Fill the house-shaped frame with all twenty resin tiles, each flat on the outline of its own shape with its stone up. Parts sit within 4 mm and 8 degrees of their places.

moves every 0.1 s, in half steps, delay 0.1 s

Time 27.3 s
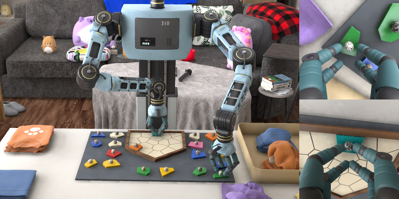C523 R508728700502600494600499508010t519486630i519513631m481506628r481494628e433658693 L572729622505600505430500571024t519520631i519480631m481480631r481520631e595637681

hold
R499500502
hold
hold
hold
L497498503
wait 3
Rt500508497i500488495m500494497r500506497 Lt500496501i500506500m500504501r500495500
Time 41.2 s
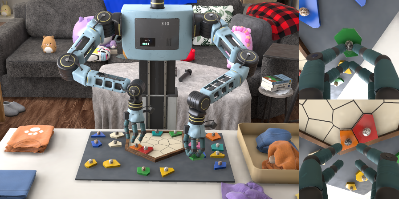C523 R481719670495600495551498414024t519480631i519521631m481519631r481481631e414648694 L541716633493600497531499405008t519512630i519488631m481495628r481506628e598641684

R425500556502500501500 L457498617502592499500e519494509
R425500557 L456500628502600499500e514494506
R425500557 L457500629502602499500
R423500556 L459500631502604501500
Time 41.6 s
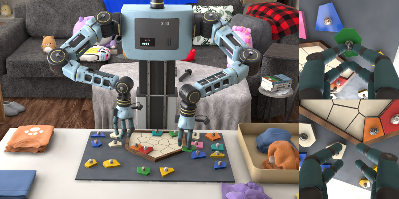C523 R469719679495600496551499414024t519480631i519521631m481519631r481481631e402645703 L534716652494600501478500402008t519512630i519488631m481495628r481506628e602640686

R423500558 L461500630502604501500
R423498558 L465500629502604499500
R425498556501500502500 L466500627502604499500
R427500555 L468500624502604499500
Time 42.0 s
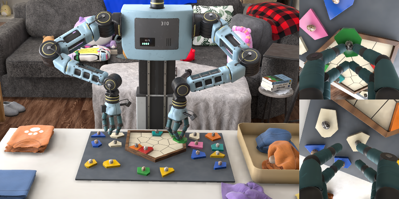C523 R455719689495600496551499414024t519480631i519521631m481519631r481481631e391639714 L527716674496600504426500432008t519512630i519488631m481495628r481506628e602640687

R428500554 L469500620502602499500e465504481
R436500550 L472498610502594499500e458504479
R442500544502498501500 L476500597502586499500e456504479
R452500537 L481508578502572499500e459508483
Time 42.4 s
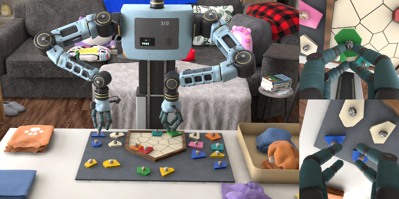C523 R443719698495600496551499414024t519480631i519521631m481519631r481481631e384631726 L522716693500600506401501484008t519512630i519488631m481495628r481506628e597641684

R463504530 L485516563502558499500
R475512522501500502500 L488524545501540502500
R484518515 L493524531501526502500
R492516509 L499518517500514500500
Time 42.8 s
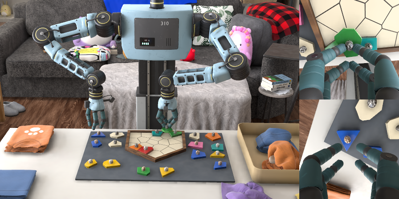C523 R437721702494600497552500414024t519480631i519521631m481519631r481481631e382626733 L519719703502600506401501517008t519512630i519488631m481495628r481506628e590643682

hold
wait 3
L501500502
R502500501 L501502502
R502512499 L501514502500496500500
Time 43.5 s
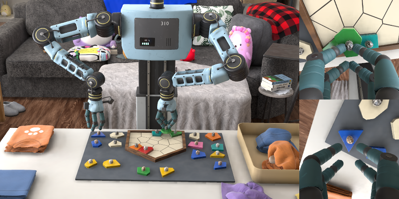C523 R436722703494600497551500414024t519480631i519521631m481519631r481481631e382627733 L519721705502600506402501521008t519512630i519488631m481495628r481506628e588644682

R502524499 L502528501500494500500
R502532499 L502536501
R502532499 L502534501
R502526501 L502524506
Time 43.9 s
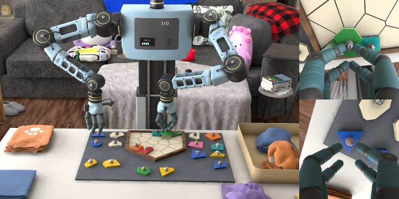C523 R436726702494600497551501414024t519480631i519521631m481519631r481481631e382629732 L519725705503600507402501519008t519512630i519488631m481495628r481506628e588646683

R502516501 L501514512
R501508504
L502502508
hold
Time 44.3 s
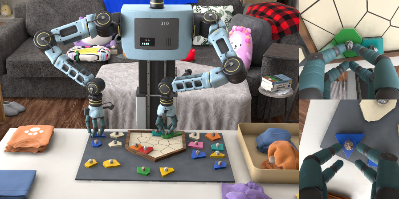C523 R436729702494600497551500414024t519480631i519521631m481519631r481481631e383631730 L519728706502600507402501519008t519512630i519488631m481495628r481506628e587648683

hold
hold
hold
L502502501
L504502501
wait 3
R502500499t500505500i500490500m500496500r500504500 Lt500495498i500508497m500504498r500495498
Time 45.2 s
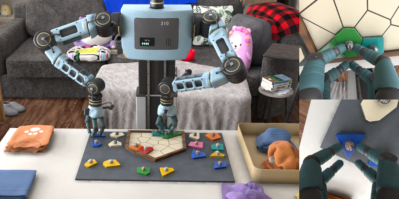C523 R436729703494600497551500414024t519480631i519521631m481519631r481481631e383631730 L519728706502600506402501519008t519512630i519488630m481495628r481506628e588648683

R502502501 Lt500499500i500499500m500499500r500499500
Rt500506500i500496500m500496500r500504500 L502502501t500502500i500498500m500498500r500502500
R502500501t500505500i500496500m500496500r500504500 Lt500504500i500496500m500496500r500504500
Rt500501500i500501500m500496500r500504500 Lt500506500i500494500m500492501r500508501
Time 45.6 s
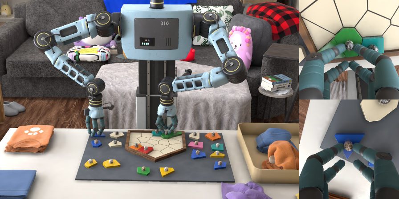C523 R436730702494600497551500414013t519485631i519514631m481516631r481484631e383631730 L519728706502600506402501519011t519514630i519486631m481492628r481508628e588648683

Rt500502499i500499499m500499500r500501500 L502498501t500507501i500493501m500491502r500509502
Rt500505498i500492497m500495498r500505498 L502480501t500508501i500492501m500491502r500508502
R502496501t500510496i500486494m500490495r500510495 L502460501r500506502
R501478502t500511496i500483493m500486494r500514494 L506450498t500501500i500499500m500496501r500504501
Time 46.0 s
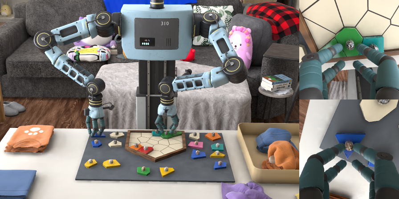C523 R436730702494600497551500414011t519487631i519514631m481512630r481488630e383631730 L519726706502600506402501519026t519522631i519480631m481483630r481516630e588647683

R503456503 L511454495t500498500
R511438501498496501500t500511496i500483493 L521468486t500497500r500502500
R522434498498490499500 L531484478500502500500
R544446493500482500500 L545494468500504500500i500501500
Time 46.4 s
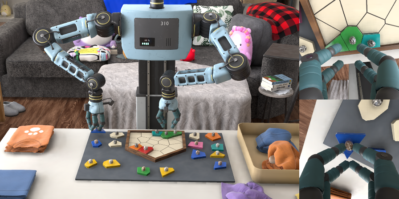C523 R437722702494600496552500415009t519488631i519513631m481506628r481494628e382628732 L521719704502600507402501519025t519521631i519479631m481481631r481519631e591644682

R566464489500472500500e512522457 L555498461m500499500
R594480487500458500500 L567500451501504502500
R618490482500446500500 L575500443500506500500
R640496480500436500500 L582500438500506500500
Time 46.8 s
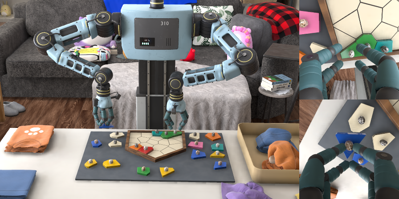C523 R448717700495600495567500426009t519488631i519513631m481506628r481494628e384631727 L530719697502600507402500521024t519520631i519480631m481480631r481520631e599639684

R654498478500432500500e599582375 L584500438500506500500
R662498477500428500500e620572375 L584500438498506501500
R665498479500428500500e633558384 L582500438500506500500
R665498481499426498500e643546399 L582500438500506500500
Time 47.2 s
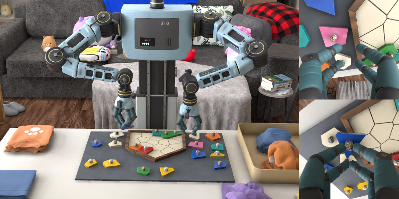C523 R474717696497600494591501458009t519488631i519513631m481506628r481494628e399644707 L544719686502600507403500525024t519520631i519480631m481480631r481520631e611632690

R666498484499426498500e650534414 L582500438500506500500
R666498484499426498500e654520428 L582498438500506500500
R664498485499426498500 L580498439500506500500
R657498487499430498500 L575498443500506500500
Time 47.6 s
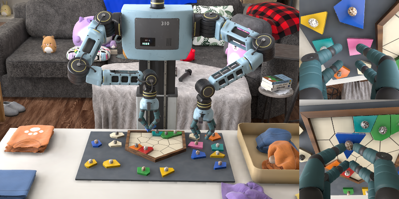C523 R502717692499600493600501499009t519488631i519513631m481506628r481494628e424651691 L558719675501600507404499528024t519520631i519480631m481480631r481520631e618627696

R645500489501434496500 L566500449498506499500
R622506491501444496500 L554500457
R598514494501456496500 L542502467498504499500
R568522497499468498500 L529510477
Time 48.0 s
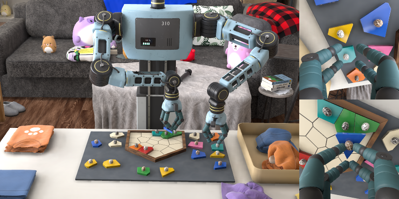C523 R526717690502600494593500536009t519488631i519513631m481506628r481494628e448651685 L570719666502600507405499531024t519520631i519480631m481480631r481520631e622625700

R543526498499480498500 L519518486
R523520500 L508516493
R508510500499496498500
R500504500499498498500
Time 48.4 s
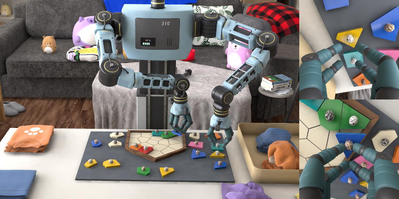C523 R534721690503600495589500546009t519488631i519513631m481506628r481494628e457652686 L573722664502600506405500532024t519520631i519480631m481480631r481520631e622625700

hold
hold
R499498502
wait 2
R496498501 L496498501
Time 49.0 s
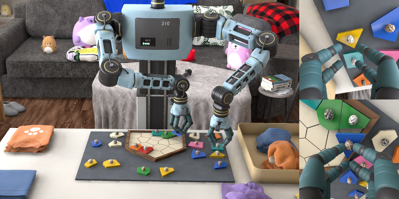C523 R534721690503600495588500547009t519488631i519513631m481506628r481494628e457652686 L573722664502600506405500532024t519520631i519480631m481480631r481520631e622625700

L494498502
hold
R497500503
L499498502
hold
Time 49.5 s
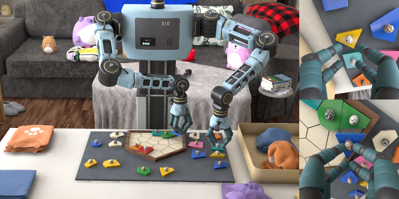C523 R534721690503600495588500547009t519488631i519513631m481506628r481494628e457652686 L573722663502600506405500532024t519520631i519480631m481480631r481520631e622625700

hold
R500512500498496501500 L498512501
R500524500498492499500 L498524499502502499500e487506483
R500530500498492499500 L498534499
R501530502 L498532501
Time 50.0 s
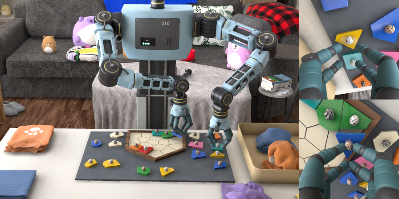C523 R534723690503600494587500549009t519488631i519513631m481506628r481494628e457652687 L573724663502600507405500532024t519520631i519480631m481480631r481520631e621626699

R500522506 L499524502
R501516512 L499516502
hold
hold
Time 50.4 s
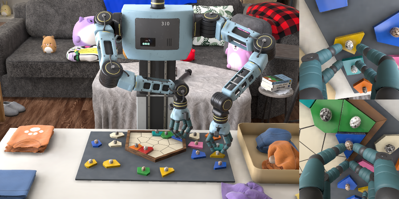C523 R534727690504600494586500550009t519488631i519513631m481506628r481494628e458654688 L573729663502600507405500533024t519520631i519480631m481480631r481520631e619627697

hold
Rt500508497i500487495m500495498r500505498 L499500502t500495500i500505500m500504500r500496500
Rt500503499i500495498m500498499r500502499 L499502502
Rt500499500i500501500m500501500r500499500 Lt500495500i500505500m500504500r500496500
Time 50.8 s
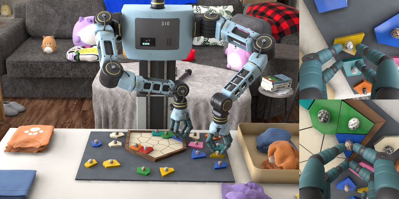C523 R534728691504600494586500550009t519488631i519513631m481506628r481494628e458654688 L573729663502600507406500533020t519518631i519482631m481482631r481519631e619628697

Rt500497500i500503500m500503500r500497500 Lt500495500i500505500m500504500r500496500
Rt500495500i500505500m500505500r500495500 Lt500496500i500505500m500504500r500496500
R497496503t500493500i500507500m500508502r500492502 Lt499500500i500501500m500504500r500496500
R497478503t500493500i500505500m500509502r500491502 Lt500498499i500504498m500502499r500498499
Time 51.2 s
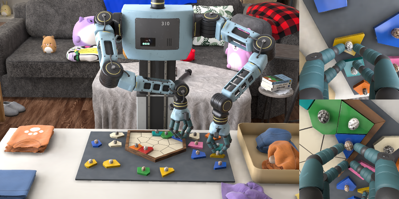C523 R534728691504600494586500550017t519484631i519517631m481510628r481490628e458654688 L573729663502600507405500533012t519514631i519486632m481486631r481514631e619628697

R496458501t500496500i500502500m500508502r500492502 Lt500493497i500510496m500507497r500493497
R494450493t500499500 Lt500489495i500516493m500512494r500488494
R485456484t500501500m500504501r500496501 L499494502t500489495i500516493m500512494r500488494
R473472464 L499476502i500517493m500509496r500491496
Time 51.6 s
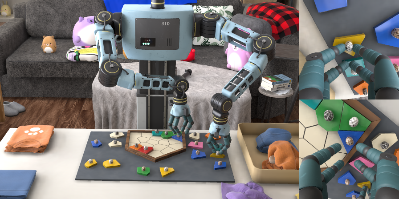C523 R534722690504600494586500551025t519479631i519520631m481518630r481482630e457652687 L573730663502600507405500533009t518512630i519487631m481494628r481507628e619628697

R457486446e461476482 L497454503t500490496m500507497r500493497
R442496423500498500500 L488438503500498500500
R426498403 L477434507500496500500
R415500389 L457446511500492500500
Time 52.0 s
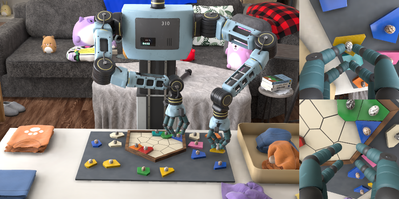C523 R527719680504600494586500551024t519480631i519520631m481520631r481480631e451649684 L572722663502600507405500532009t518512630i519487631m481494627r481506627e621625699

R408498379 L436462517500488500500
R407498375501500502500 L411480522499482498500
R407498375 L387490527500478500500
R407500375 L366496533500474500500e430522433
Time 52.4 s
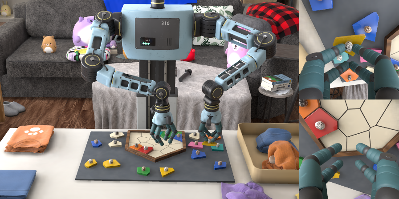C523 R512719660504600494586500551024t519480631i519520631m481520631r481480631e439645682 L561716666502600507403500525009t518512630i519487631m481494627r481506627e619624696

R407498375498498501500 L352498537500472500500
R408498379 L345498539500470500500
R412498386 L343498540500470500500
R423500402 L343500540501470502500
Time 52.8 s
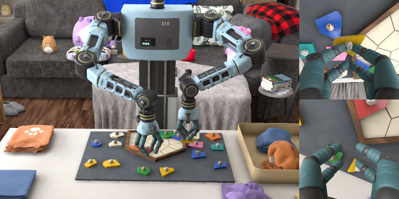C523 R497719638504600495585500552024t519480631i519520631m481520631r481480631e434641682 L536716671502600507400501509009t518512630i519487631m481494627r481506627e606629685

R437504421 L343498540501468502500
R456512442 L343498540501468502500
R473518464 L345498539501470502500
R486516481 L352498535499472502500
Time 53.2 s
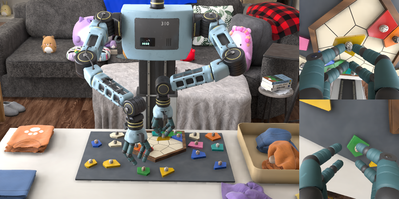C523 R486721625504600495585500552024t519480631i519520631m481520631r481480631e434641681 L510716678500600508400501490009t518512630i519487631m481494627r481506627e585636677

L364500534499474502500
L383506528499476502500
L407516523500480500500
R501498504 L434522515500486500500
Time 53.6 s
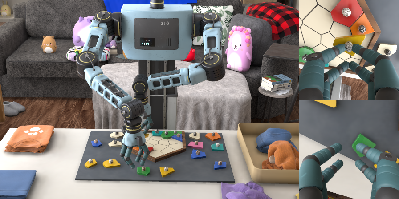C523 R485722623504600494585500552024t519480631i519520631m481520631r481480631e436641681 L487717683499600508403501476009t518512630i519487631m481494627r481506627e564641676

L459524510499492502500
L479518506499496502500
L492510502
hold
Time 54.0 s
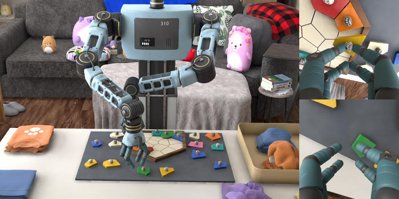C523 R485722623504600494585500552024t519480631i519520631m481520631r481480631e436641681 L480720685498600508404501471009t518512630i519487631m481494627r481506627e554644679

Lt500491497i499517492
hold
hold
hold
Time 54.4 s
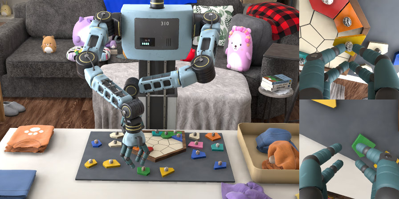C523 R485722623504600494585500552024t519480631i519520631m481520631r481480631e436641681 L480721684498600508404501471009t518512631i519487631m481494627r481506627e554645679

hold
R502498501 L505500503i499516493
Li499516493
Li499516493
R503498503 Li499516493
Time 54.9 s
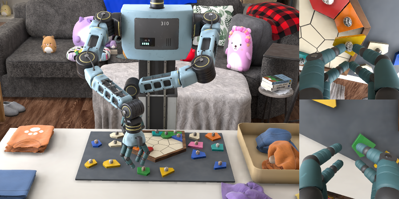C523 R485722623504600494585500552024t519480631i519520631m481520631r481480631e436641681 L480721685498600508404500471009t518512631i519487631m481494627r481506627e554645679

Li499516493
Li499516493
Li498516493
L500504500500492500500i498516493
L497512497499480498500i498516493
L496518495501476498500i498516493
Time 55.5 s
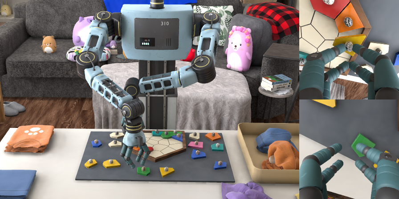C523 R485722623504600494585500552024t519480631i519520631m481520631r481480631e436641681 L480721684498600508405501470009t518512631i519487631m481494627r481506627e555645679

L497520497499482498500i498516493
L500520500i498516493
L501522502i498516493
L500520500i498516493
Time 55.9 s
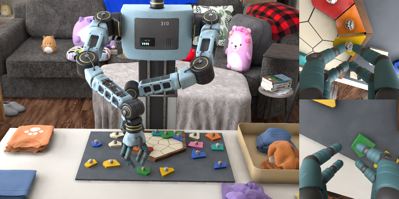C523 R485722623504600494585500552024t519480631i519520631m481520631r481480631e436641681 L479724684498600508408502460009t518512631i519487631m481494627r481506627e553647680

L499516498i498516493
L499510496i498516493
L499504498i498516493
L500500500i498516493
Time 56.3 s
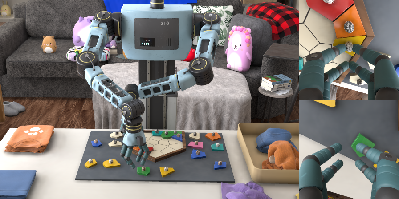C523 R485722623504600494585500552024t519480631i519520631m481520631r481480631e436641681 L479728683499600508409502460009t518512631i519487631m481494627r481506627e552648681

Li498517493
Li498517493
Li498517492
R501498502 Lt500493497i498513495m500505498r500495498
R501488502e499488496 Lt500497499i499504498m500502499r500498499
R499478502 Lt500501500i500499500m500499500r500501500
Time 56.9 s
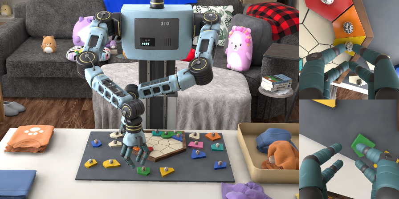C523 R485722623504600494585500552024t519480631i519520631m481520631r481480631e436641681 L479728683498600507409502460009t518512631i519487631m481494628r481506628e552648681

R497478503 Lt500503500i500497500m500497500r500503500
R495486504 Lt500505500i500495500m500495500r500505500
R492494502 Lt500506500i500494500m500492502r500508502
R492498502 L501496502i500496500m500491502r500509502
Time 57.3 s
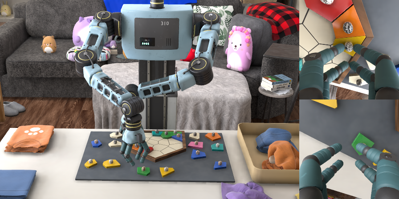C523 R485719623504600494585500552024t519480631i519520631m481520631r481480631e434639681 L479728683498600507409502460015t518515631i519484631m481491628r481509628e552648681

R490498503 L501476502m500492502r500508502
R488498503 L502456499m500494502r500506502
R486498502 L508450491
R484498503 L517458480500502500500
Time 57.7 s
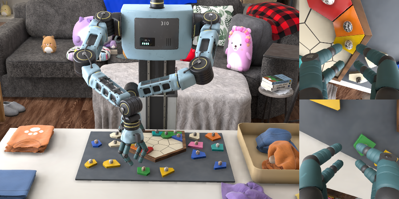C523 R483719623504600494585500552024t519480631i519520631m481520631r481480631e433639681 L479725683498600507409501460024t518520631i519480631m481482630r481518630e553647680

R486498502 L533472457500506500500
R486498502 L549486433500508500500
R486500502 L567496407500510500500
R486500502 L578498389500512500500
